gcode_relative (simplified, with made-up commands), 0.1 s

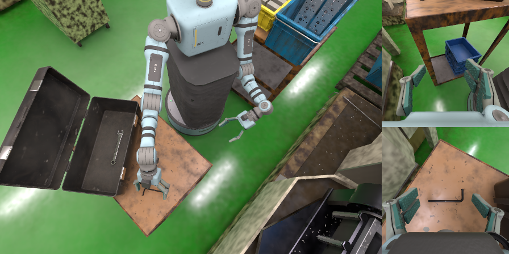R 596 -483 792, 44 -23 -87, -56 -82 -7, 111. L 460 -36 706, 6 -86 -51, -100 -6 0, 86. Camera 683 -351 1670, -32 15 -94, 39 92 1

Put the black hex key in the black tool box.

T1 G91 G1 X0.9 Y0.2 Z-2.7
